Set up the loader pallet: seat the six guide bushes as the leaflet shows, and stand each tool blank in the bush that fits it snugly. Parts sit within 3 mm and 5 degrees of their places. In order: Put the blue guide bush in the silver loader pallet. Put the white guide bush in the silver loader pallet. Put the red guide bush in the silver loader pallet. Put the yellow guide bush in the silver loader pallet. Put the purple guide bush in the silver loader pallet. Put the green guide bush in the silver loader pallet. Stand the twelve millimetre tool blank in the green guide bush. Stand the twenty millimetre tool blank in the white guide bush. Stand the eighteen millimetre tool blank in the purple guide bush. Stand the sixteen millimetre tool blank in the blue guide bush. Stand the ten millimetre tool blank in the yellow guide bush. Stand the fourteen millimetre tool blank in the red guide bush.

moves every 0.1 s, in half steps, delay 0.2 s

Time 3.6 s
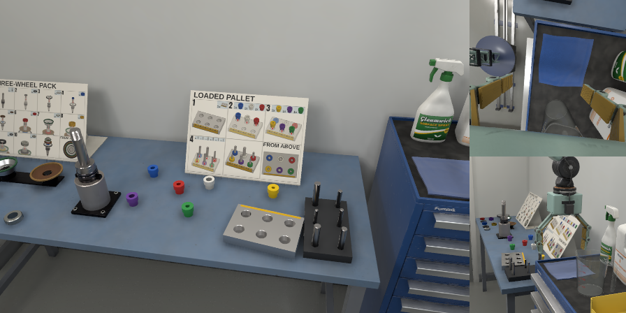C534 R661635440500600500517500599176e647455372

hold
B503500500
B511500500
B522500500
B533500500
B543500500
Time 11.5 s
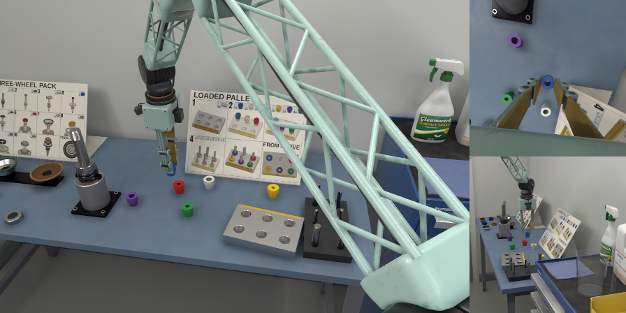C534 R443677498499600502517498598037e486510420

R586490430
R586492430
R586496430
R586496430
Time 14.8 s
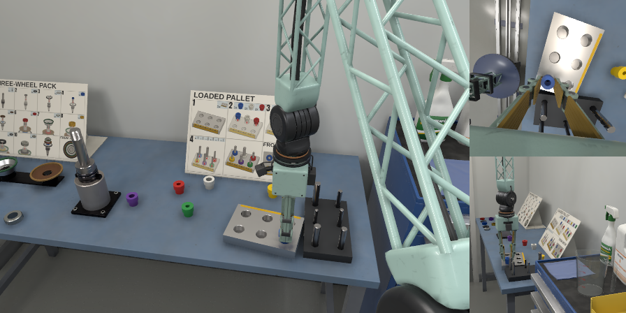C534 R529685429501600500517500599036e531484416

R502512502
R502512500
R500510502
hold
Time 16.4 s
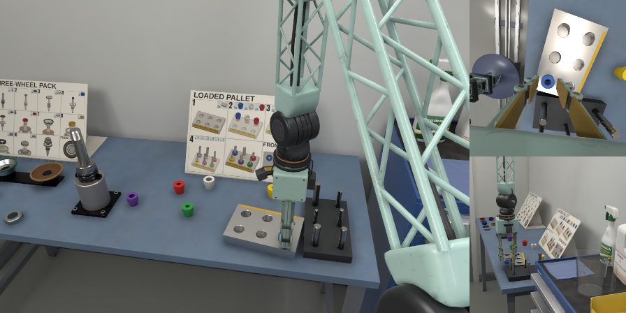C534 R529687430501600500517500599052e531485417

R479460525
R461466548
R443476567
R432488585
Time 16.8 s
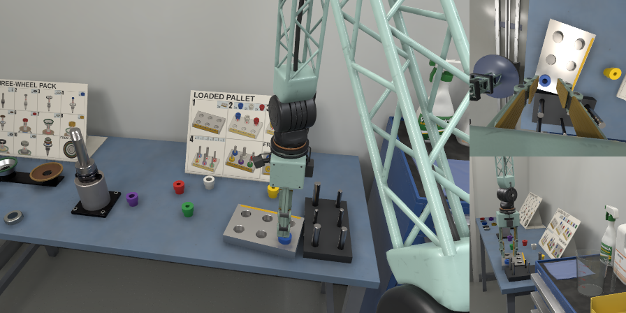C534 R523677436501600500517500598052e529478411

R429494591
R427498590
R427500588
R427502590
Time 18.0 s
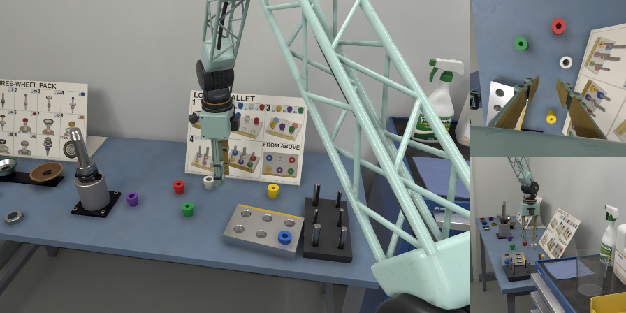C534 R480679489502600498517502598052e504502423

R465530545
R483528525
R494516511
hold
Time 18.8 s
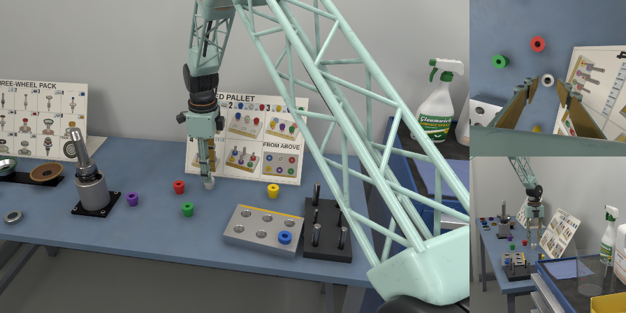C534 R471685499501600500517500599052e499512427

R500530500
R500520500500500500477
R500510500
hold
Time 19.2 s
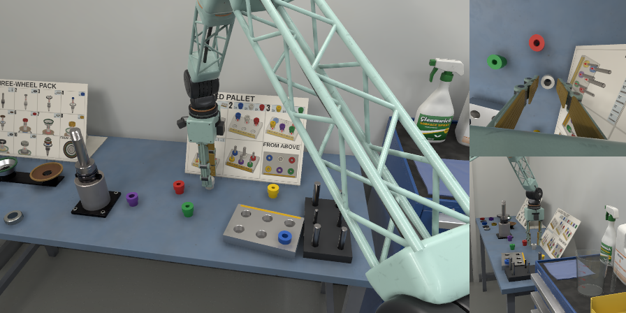C534 R471690499501600499517500599051e499516429

R500502500
hold
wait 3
R511484486500500500490
R523466465
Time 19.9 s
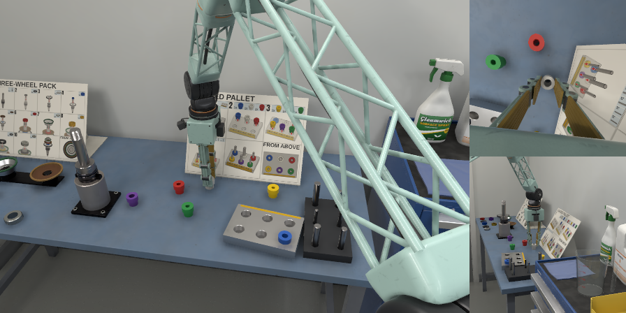C534 R471691499501600500517500599036e499516429

R540454438
R552460418
R558468407
R560472405
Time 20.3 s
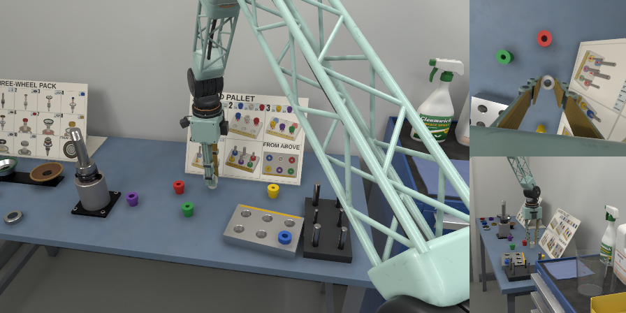C534 R477685490500600501517499599036e503503423

R560478405
R560484403
R560486403
R563490402
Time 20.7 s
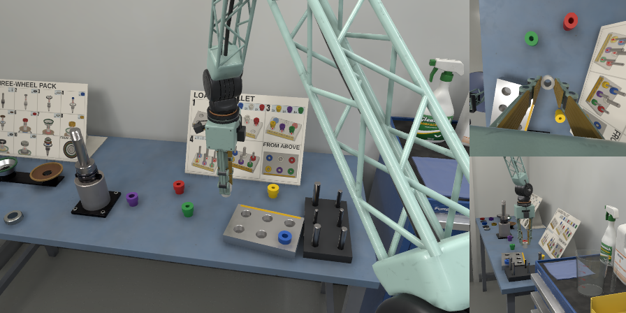C534 R490679471499600502517498599036e510489415

R563494402
R560500405
R557506411
R549512422
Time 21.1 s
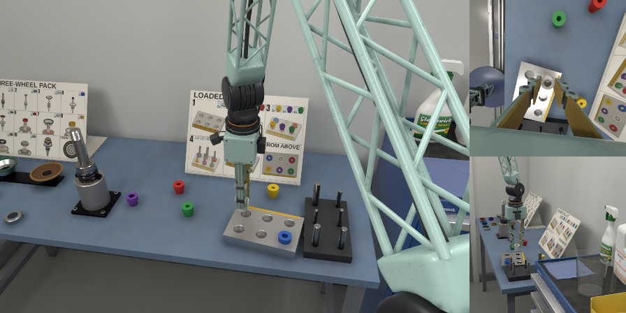C534 R504677448500600502517498599036e516481410

R535520443
R521524465
R509518485
hold
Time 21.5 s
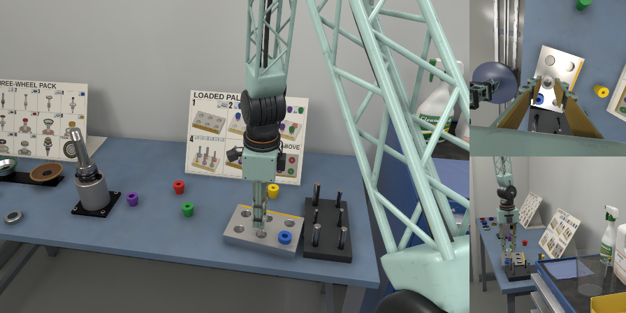C534 R512680436500600501517499599036e519481411

hold
R500500500
R500504500
R500508500
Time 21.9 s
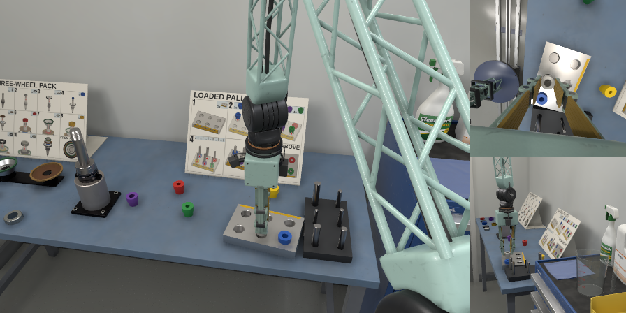C534 R513682435501600499517500599036e519482412

R500510500
R500510498
R500512498
R500512500502500500500
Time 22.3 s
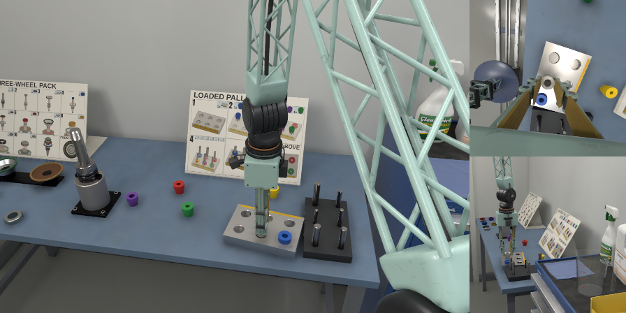C534 R513683435501600499517500599036e518483413

R502512500
R500510500
R500512500
R500512500
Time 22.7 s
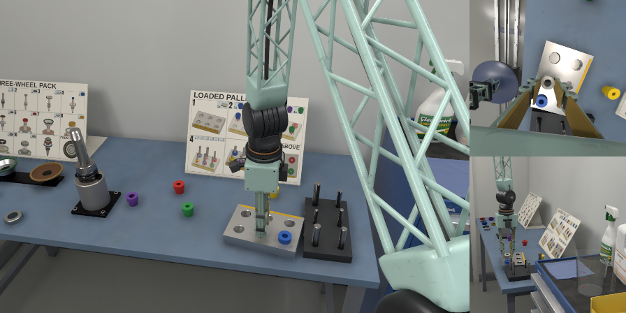C534 R513686435500600500517500599036e518485415

R502512500
R502508500
hold
hold
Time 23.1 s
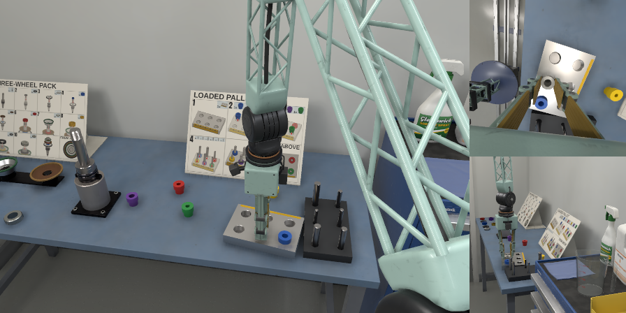C534 R513688435500600500517500599036e518487416

R500502500500500500515
R500500500
hold
R502492500
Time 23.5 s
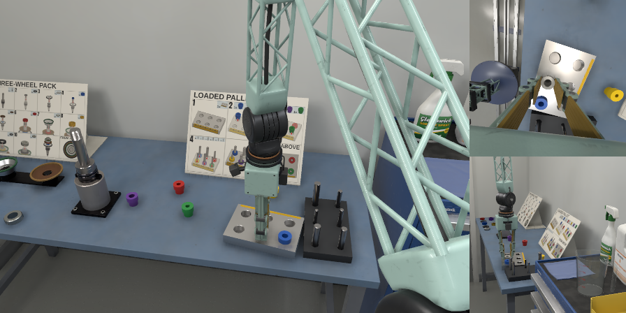C534 R513688435500600500517500599038e518487416

R500472500
R497452504
R483450515
R466462532
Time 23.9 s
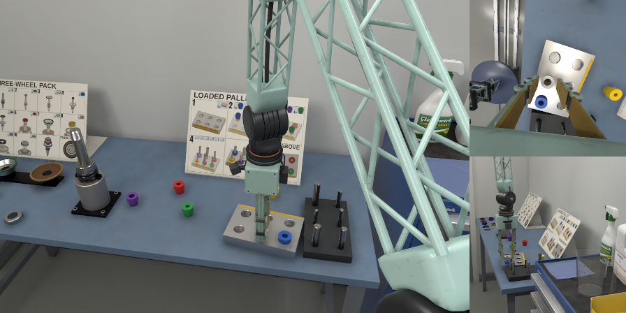C534 R512683435500600501517499599052e519482412

R442476552
R423486567
R415496574
R413500576
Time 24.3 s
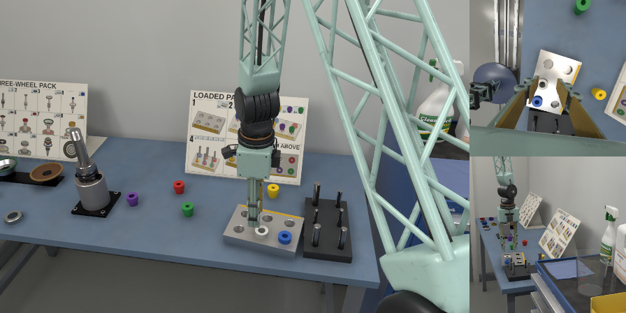C534 R502677445501600500517500599052e513480409

R415502576
R415504576
R415508576
R415508574
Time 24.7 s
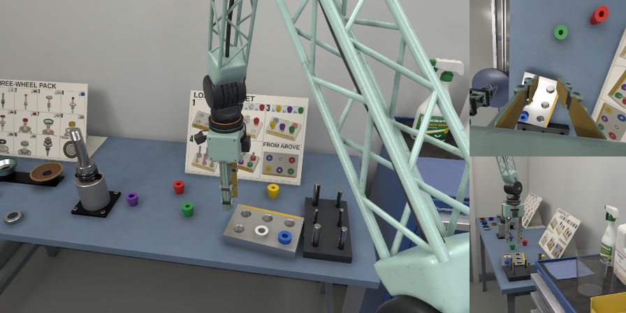C534 R484677461502600499517501599052e503488411

R417510574
R417512574
R415514576
R417518574504500503500
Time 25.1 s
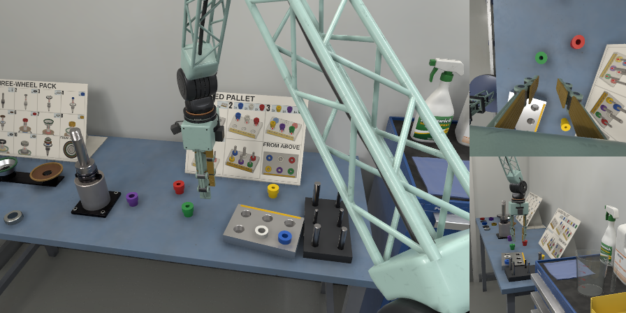C534 R468678474502600498517501599052e494498415

R425522568
R434524559
R451524544
R468522529
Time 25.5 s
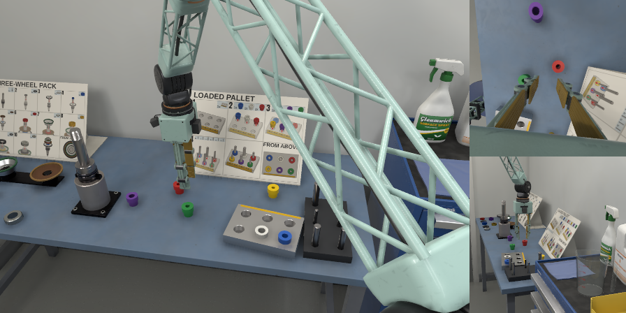C534 R451682489502600498517502598052e486512420

R487516514
hold
hold
hold
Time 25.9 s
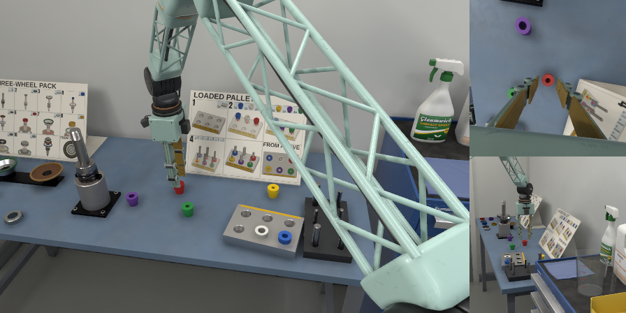C534 R445686494502600499517501599052e483516422

hold
hold
R500514502
R500526502
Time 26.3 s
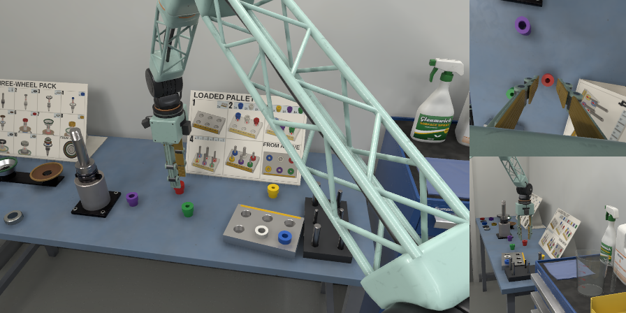C534 R446685493501600500517500599052e484516422

R500530500
R500520500500500500477
R500510500
R500506500
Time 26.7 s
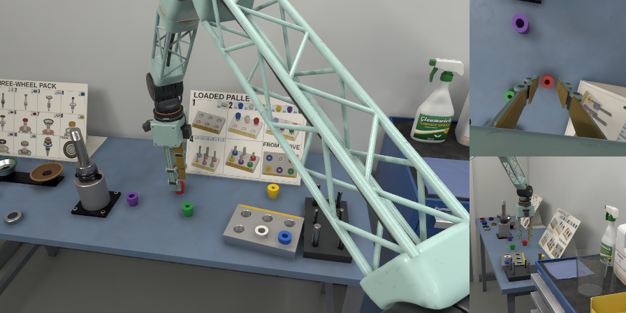C534 R446690494501600500517500599052e483519423

hold
hold
hold
hold
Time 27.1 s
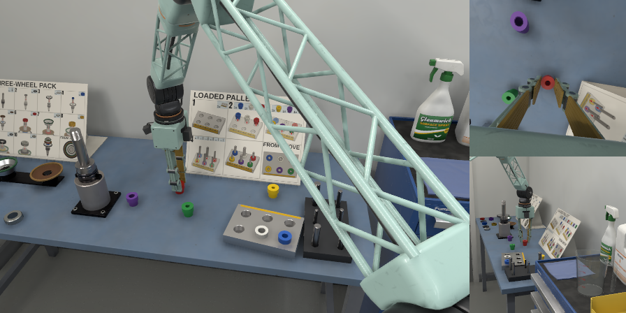C534 R446691494501600500517500599037e483520423

R510484488
R525466472
R548456450
R563464434
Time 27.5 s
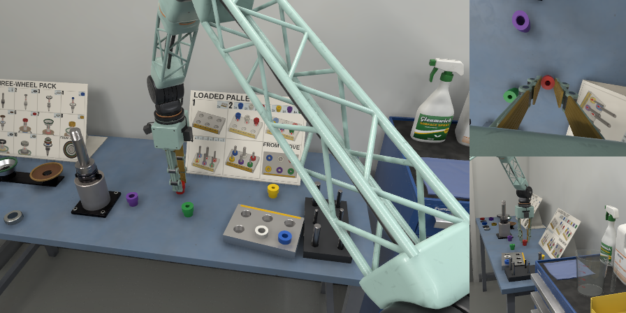C534 R448688491501600500517500599037e484515422

R571472424
R574476420
R576482420
R576486420
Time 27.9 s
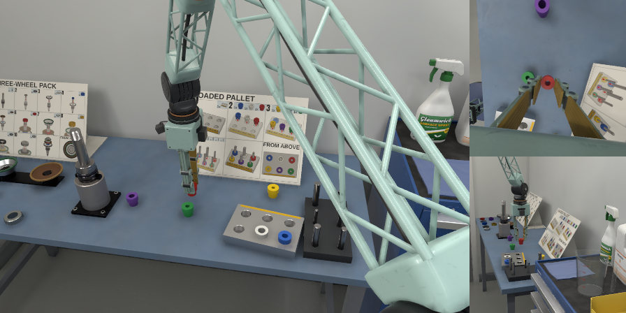C534 R462681476499600502517498598037e492499415

R576488420
R576490420
R576494418
R574498420
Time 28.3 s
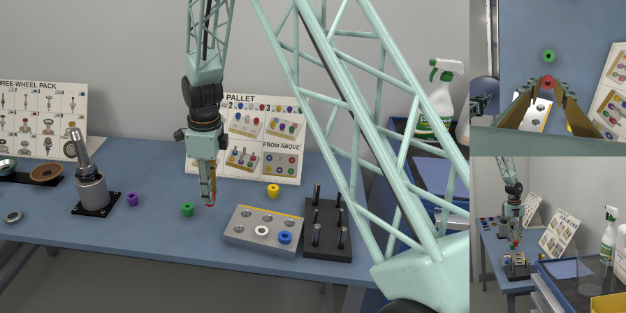C534 R478679460500600502517498598037e500488411

R568504427
R560508438
R543514453
R528518471
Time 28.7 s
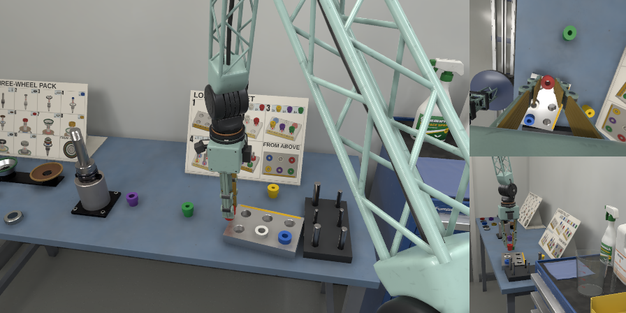C534 R494679443500600501517499599037e507483408

R513514486
hold
hold
hold
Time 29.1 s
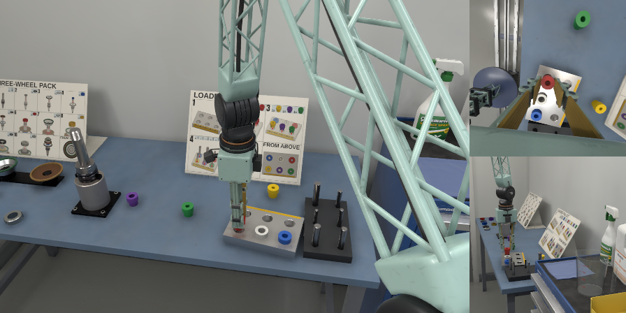C534 R497682440501600500517500599037e508484410

hold
R500504500
R500508500
R500512500
